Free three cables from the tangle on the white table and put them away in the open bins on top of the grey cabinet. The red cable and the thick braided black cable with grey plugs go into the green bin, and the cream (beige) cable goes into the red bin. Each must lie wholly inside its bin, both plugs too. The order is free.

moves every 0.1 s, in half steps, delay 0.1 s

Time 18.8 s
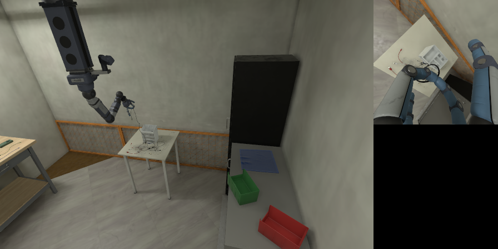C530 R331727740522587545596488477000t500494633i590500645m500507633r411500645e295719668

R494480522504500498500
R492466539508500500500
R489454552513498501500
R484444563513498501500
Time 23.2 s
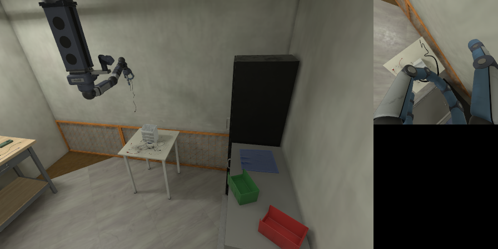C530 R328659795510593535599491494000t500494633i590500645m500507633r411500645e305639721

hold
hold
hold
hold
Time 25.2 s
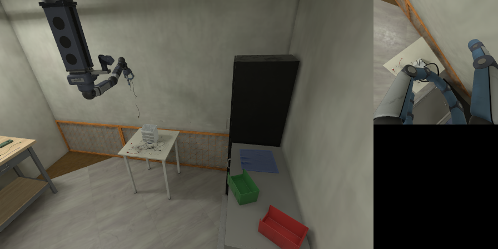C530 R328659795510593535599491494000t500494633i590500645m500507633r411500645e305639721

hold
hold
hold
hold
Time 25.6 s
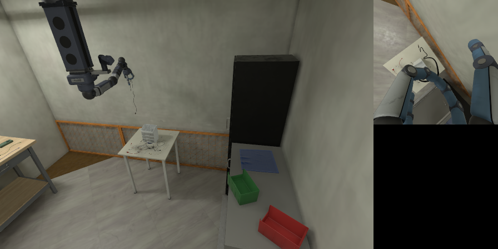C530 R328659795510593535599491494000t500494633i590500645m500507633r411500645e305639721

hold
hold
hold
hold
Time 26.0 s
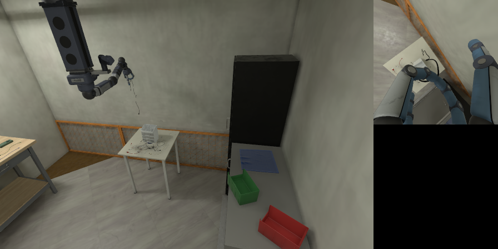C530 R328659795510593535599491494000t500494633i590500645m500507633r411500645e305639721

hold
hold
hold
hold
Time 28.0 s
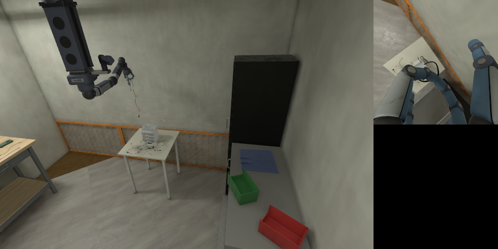C530 R328659795510593535599491494000t500494633i590500645m500507633r411500645e305639721

hold
hold
hold
hold
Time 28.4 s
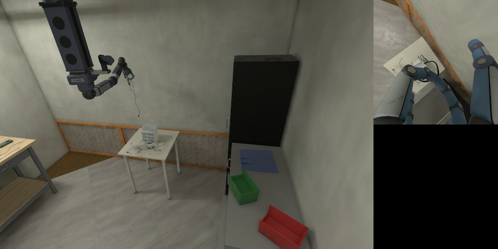C530 R328659795510593535599491494000t500494633i590500645m500507633r411500645e305639721

hold
hold
hold
hold
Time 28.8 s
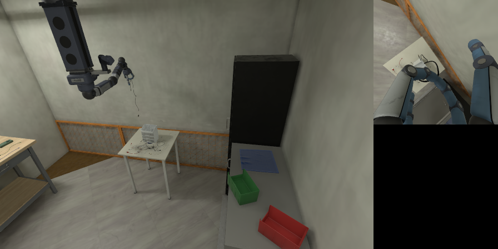C530 R328659795510593535599491494000t500494633i590500645m500507633r411500645e305639721

hold
hold
hold
hold
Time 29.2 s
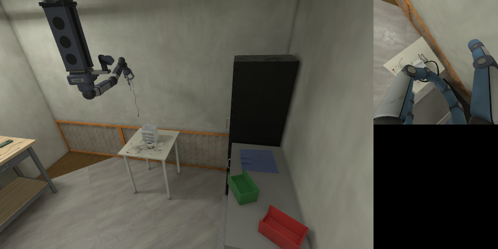C530 R328659795510593535599491494000t500494633i590500645m500507633r411500645e305639721

hold
hold
hold
hold
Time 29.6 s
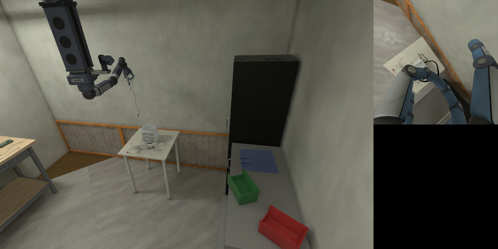C530 R328659795510593535599491494000t500494633i590500645m500507633r411500645e305639721

hold
hold
hold
hold
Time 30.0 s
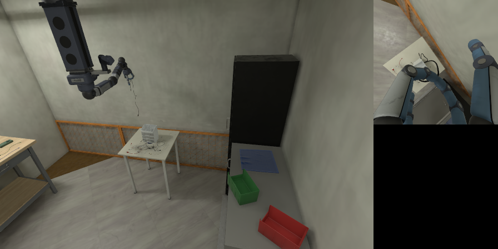C530 R328659795510593535599491494000t500494633i590500645m500507633r411500645e305639721

hold
hold
hold
hold
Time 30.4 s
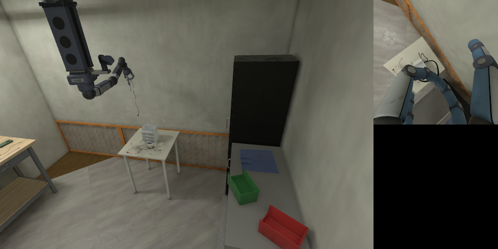C530 R328659795510593535599491494000t500494633i590500645m500507633r411500645e305639721

hold
hold
hold
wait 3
B501500497
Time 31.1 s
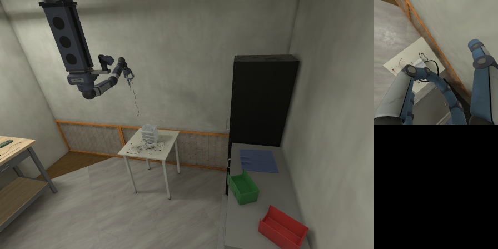C530 R328659795510593535599491494000t500494633i590500645m500507633r411500645e305639721

B504502491
B508503483
B512504474
B515506466
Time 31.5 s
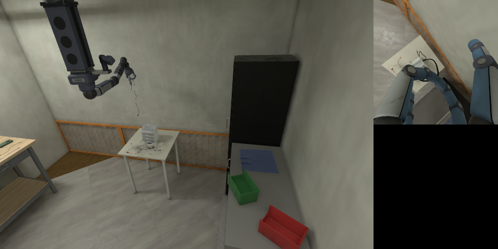C530 R336659794512593534599491490000t500494633i590500645m500507633r411500645e309639720

B519507459
B522508452
B525508445
B528509439
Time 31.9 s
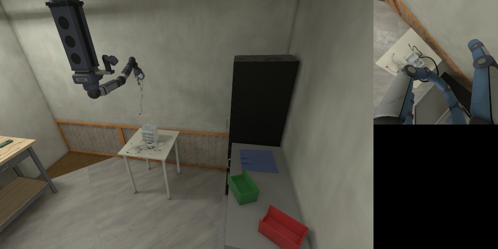C530 R365659788516593532597491477000t500494633i590500645m500507633r411500645e327639719

B531510434
B533511430
B534511426
B535511422
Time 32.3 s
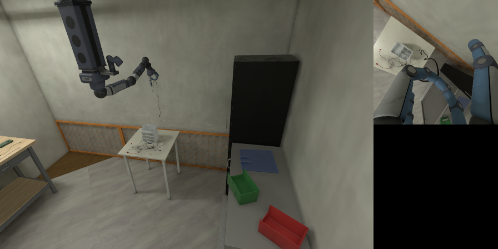C530 R408659771522593528590491458000t500494633i590500645m500507633r411500645e356639711

B537512420
B538512419
B538512418
B538512418
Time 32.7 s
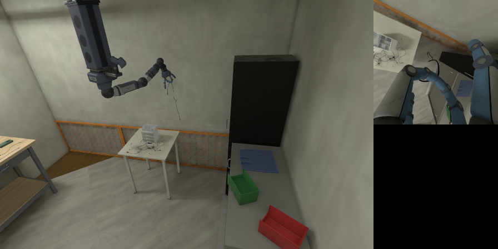C530 R453659740528593522577491437000t500494633i590500645m500507633r411500645e388639695

B537512420
B536511422
B535511425
B533511428
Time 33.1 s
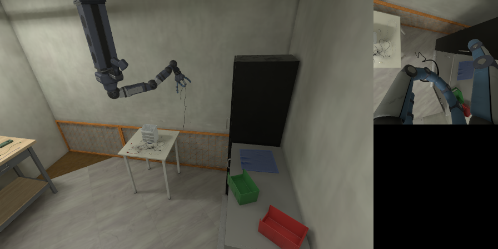C530 R489659699533593515560492420000t500494633i590500645m500507633r411500645e415639671

B531510432
B529509437
B526509443
B523508450
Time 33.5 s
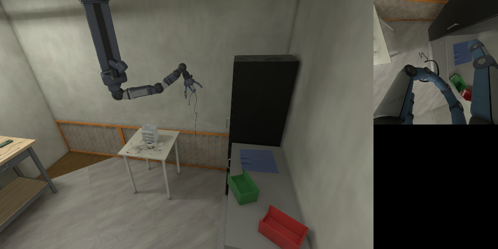C530 R510659659535593508542492410000t500494633i590500645m500507633r411500645e433639645

B520507457
B517506464
B513505471
B509504479
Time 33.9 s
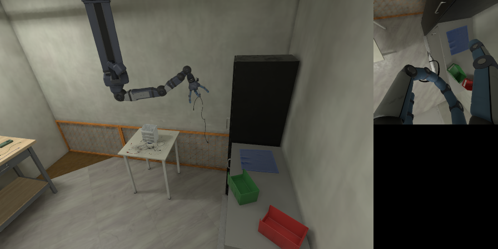C530 R520659632536593503531491405000t500494633i590500645m500507633r411500645e441639627

B506502488
B502502495
B501505495
B501513488
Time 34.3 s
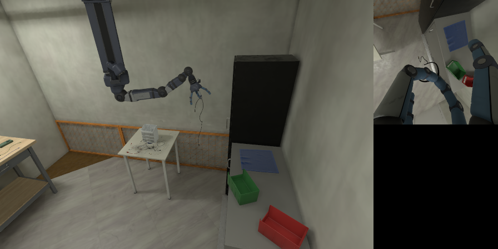C530 R522659625536593502527491404000t500494633i590500645m500507633r411500645e444639621

B503523480
B504533472
B505541465
B506547459
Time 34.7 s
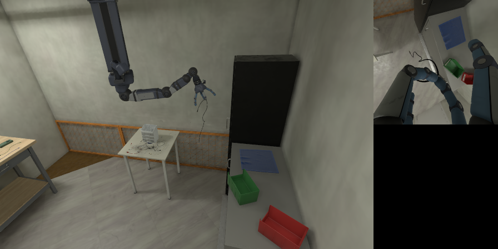C530 R533659616536593499521491403000t500494633i590500645m500507633r411500645e453639618

B508553453
B509558448
B509563445
B510566442
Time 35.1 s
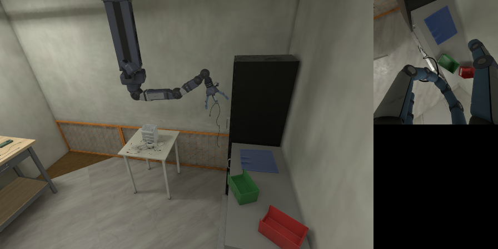C530 R555659593536593494506491401000t500494633i590500645m500507633r411500645e475639608

B510567441
B511567440
B510567441
B510565443
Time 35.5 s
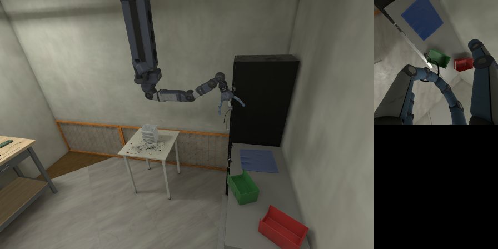C530 R577659561534593488488491401000t500494633i590500645m500507633r411500645e501639590

B509561446
B509557450
B507551454
B506545460
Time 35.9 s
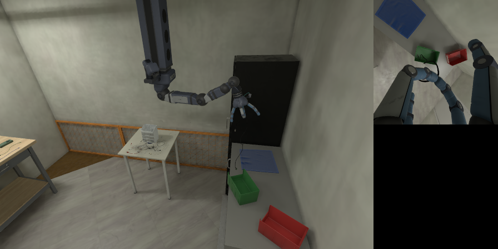C530 R592659529532593482472491404000t500494633i590500645m500507633r411500645e522639570

B505538467
B504530474
B503520482
B501511490
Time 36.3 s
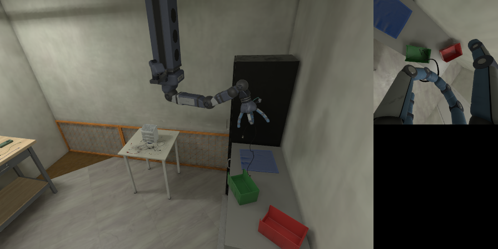C530 R598659510530593480463491407000t500494633i590500645m500507633r411500645e533639555

hold
hold
hold
hold
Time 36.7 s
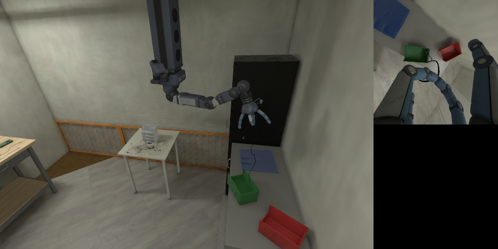C530 R598659508529593479462491408000t500494633i590500645m500507633r411500645e535639553

hold
hold
hold
hold
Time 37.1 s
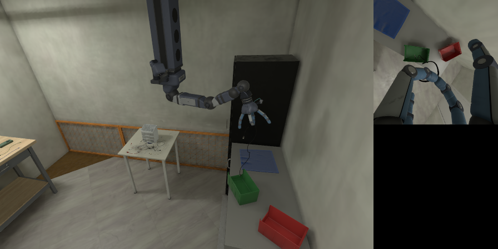C530 R598659508529593479462491408000t500494633i590500645m500507633r411500645e535639553

hold
hold
hold
hold
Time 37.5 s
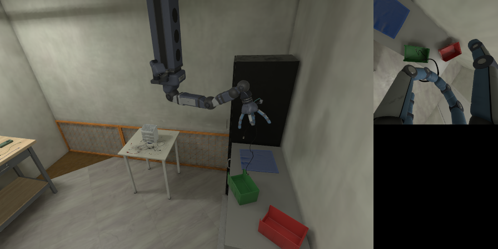C530 R598659508529593479462491408000t500494633i590500645m500507633r411500645e535639553

hold
hold
hold
hold
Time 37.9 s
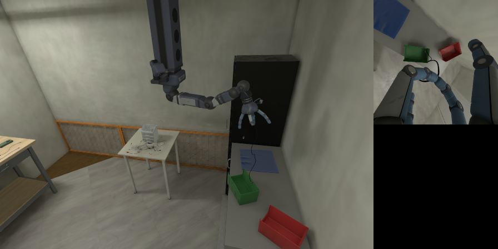C530 R598659508529593479462491408000t500494633i590500645m500507633r411500645e535639553

hold
hold
hold
hold
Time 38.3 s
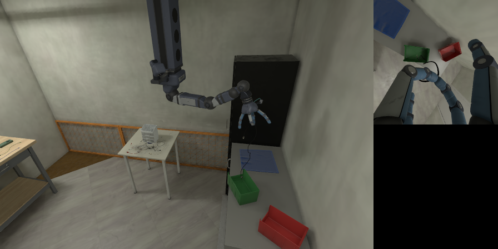C530 R598659508529593479462491408000t500494633i590500645m500507633r411500645e535639553

hold
hold
hold
hold
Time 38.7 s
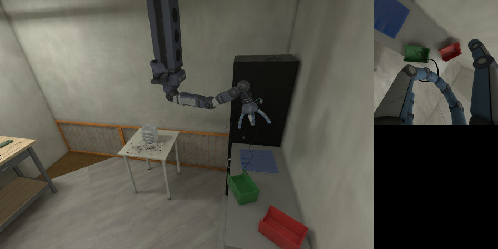C530 R598659508529593479462491408000t500494633i590500645m500507633r411500645e535639553

hold
hold
hold
hold
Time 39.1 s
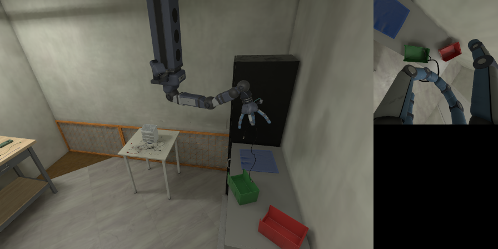C530 R598659508529593479462491408000t500494633i590500645m500507633r411500645e535639553

hold
hold
hold
hold
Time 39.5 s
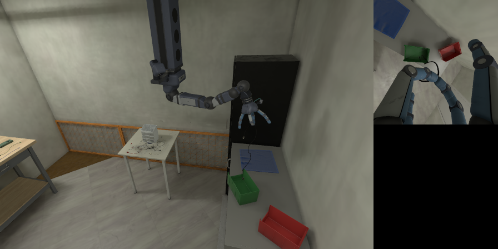C530 R598659508529593479462491408000t500494633i590500645m500507633r411500645e535639553

hold
hold
hold
hold
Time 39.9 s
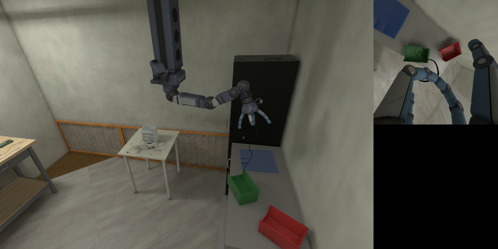C530 R598659508529593479462491408000t500494633i590500645m500507633r411500645e535639553

hold
hold
hold
hold
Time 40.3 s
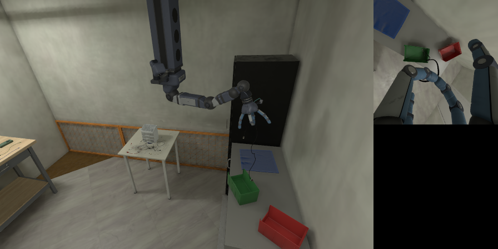C530 R598659508529593479462491408000t500494633i590500645m500507633r411500645e535639553

hold
hold
hold
hold
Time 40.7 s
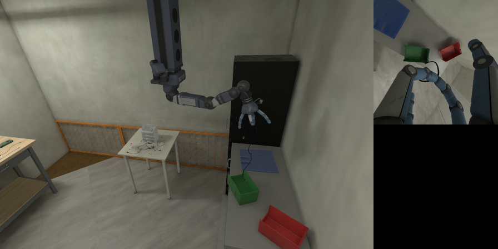C530 R598659508529593479462491408000t500494633i590500645m500507633r411500645e535639553

hold
hold
hold
hold
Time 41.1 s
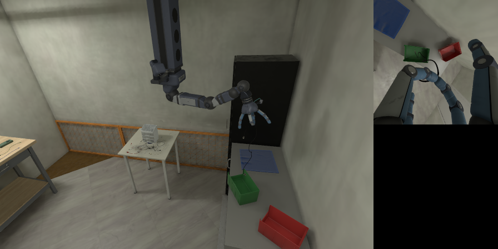C530 R598659508529593479462491408000t500494633i590500645m500507633r411500645e535639553

hold
hold
hold
hold
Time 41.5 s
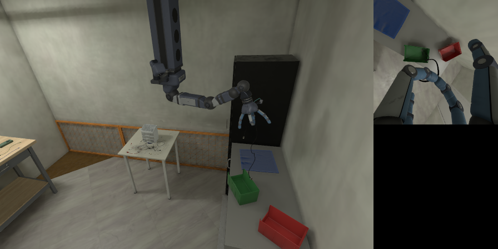C530 R598659508529593479462491408000t500494633i590500645m500507633r411500645e535639553

hold
hold
R500506500
R500514500e500512503
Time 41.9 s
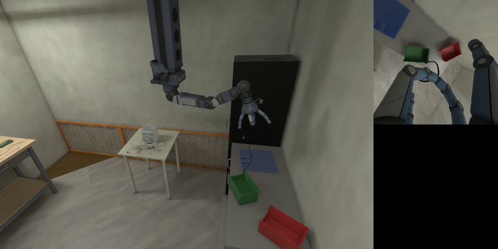C530 R598659508530593479462491408000t500494633i590500645m500507633r411500645e535639553

R500522500
R500528500e500528500
R500534500e500536500
R499546501e500546500
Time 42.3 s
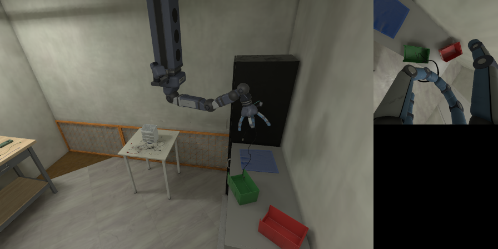C530 R599665508529593479462491408000t500494633i590500645m500507633r411500645e535643553

R500548500e501548501
R500546500e500546500
R500528500e500530500
R500528500e500530500
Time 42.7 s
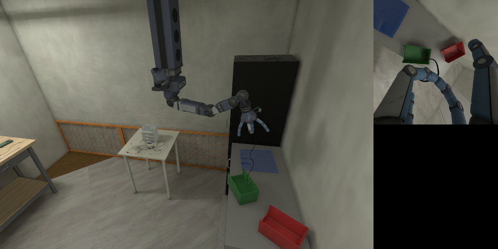C530 R598675508529593479462491408000t500494633i590500645m500507633r411500645e535654553

R500542500e501540499
R500544500e500544500
R500544500e501544499
R500544500e500544500
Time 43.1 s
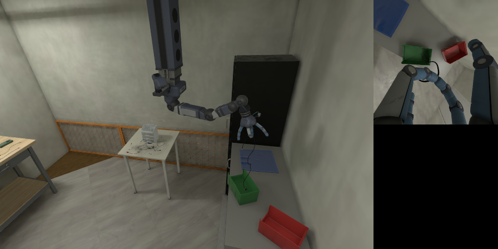C530 R598683508529593479462491408000t500494633i590500645m500507633r411500645e535662553

R500540500e500540500
R500536500e500538500
R500540500e500540500
R500540500e500540500
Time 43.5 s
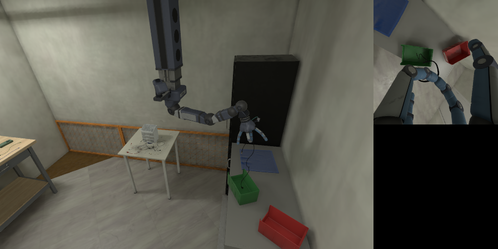C530 R598692508530593479462491408000t500494633i590500645m500507633r411500645e535671553

R500542500e500542500
R500542500e500542500
R500540500e500540500
R500536500e500538500
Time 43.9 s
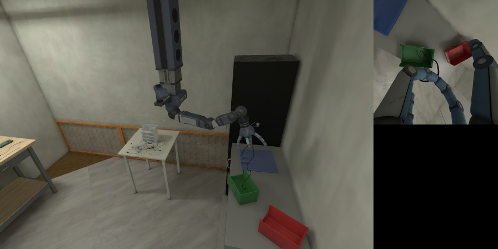C530 R598702508529593479462491408000t500494633i590500645m500507633r411500645e535680553

R500540500e500540500
R500544500e500544500
R500544500e500544500
R500542500e500542500
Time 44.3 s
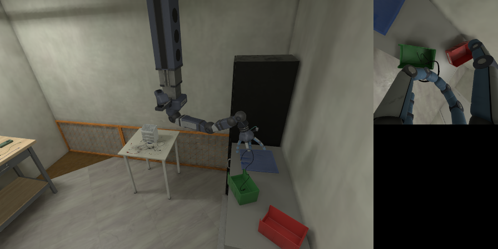C530 R598711508529593479462491408000t500494633i590500645m500507633r411500645e535689553

R500540500e500542500
R500540500e500540500
R500538500e500538500
R500540500e501538499
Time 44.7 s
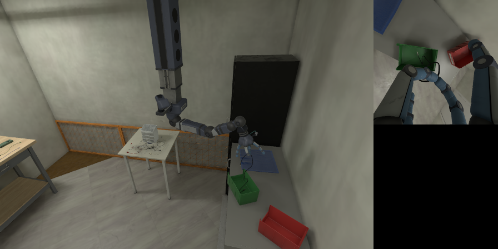C530 R598720508529593479462491408000t500494633i590500645m500507633r411500645e535699553

R500544500e500544500
R500544500e500544500
R500542500e500542500
R500538500e500538500
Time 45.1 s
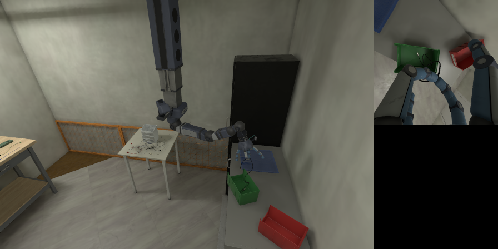C530 R598729508529593479462491408000t500494633i590500645m500507633r411500645e535708553

R500536500e500536500
R500530500e500532497
R500522500e500522497
R500512500e499512499
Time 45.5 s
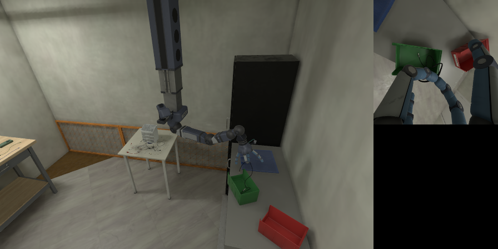C530 R598737508530593479462491408000t500494633i590500645m500507633r411500645e535716553

Re499504499
hold
hold
R500502500
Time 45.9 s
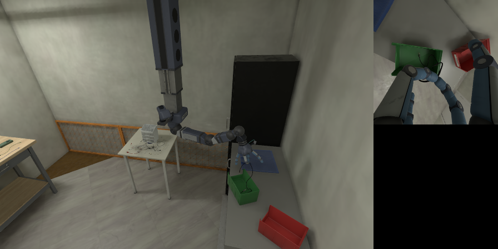C530 R598737508529593479462491408000t500494633i590500645m500507633r411500645e535717553

hold
hold
hold
hold
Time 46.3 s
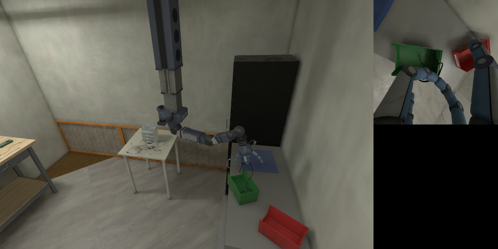C530 R598737508529593479462491408000t500494633i590500645m500507633r411500645e535717553

hold
hold
hold
hold
